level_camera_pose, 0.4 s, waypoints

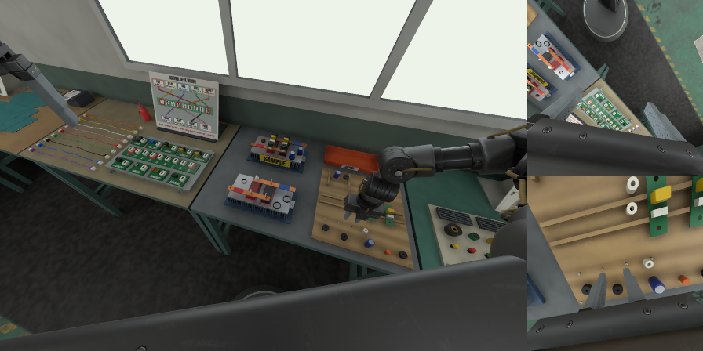R 335 640 292, 0 100 0, 95 0 -31, 30. L -366 169 227, 0 100 0, -94 0 -35, 110. Base. Camera 1531, 0 79 61, 100 0 0
R584660323500600500595500469030 L409542307500600500406500465110 B500500500

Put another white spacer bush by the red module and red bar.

R600667315500600500595500469030
